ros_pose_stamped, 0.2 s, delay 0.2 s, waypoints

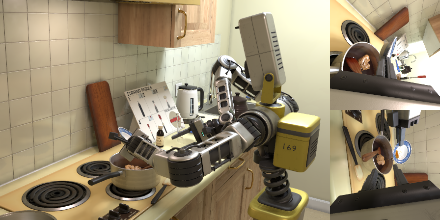R 342 126 181, 79 40 -47, 44 16 88, 44. L 483 244 183, 70 -66 -26, -28 -59 76, 3. Base. Camera -375 1341 673, 52 -81 -25, -83 -55 4
right_pose: {position: {x: 0.3421, y: 0.1262, z: 0.1807}, orientation: {x: 0.467, y: 0.719, z: 0.448, w: 0.255}}
right_gripper: {position: 0.0445}
left_pose: {position: {x: 0.4829, y: 0.2436, z: 0.1832}, orientation: {x: 0.792, y: 0.058, z: 0.410, w: 0.449}}
left_gripper: {position: 0.0033}
base: {forward: 0.0000, left: 0.0000, turn_left: 0.000}

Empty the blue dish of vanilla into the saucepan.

right_pose: {position: {x: 0.3420, y: 0.1261, z: 0.1807}, orientation: {x: 0.470, y: 0.720, z: 0.441, w: 0.256}}
left_pose: {position: {x: 0.4741, y: 0.2362, z: 0.1847}, orientation: {x: 0.771, y: -0.028, z: 0.504, w: 0.388}}
left_gripper: {position: 0.0000}
base: {forward: -0.0001, left: 0.0000, turn_left: 0.000}
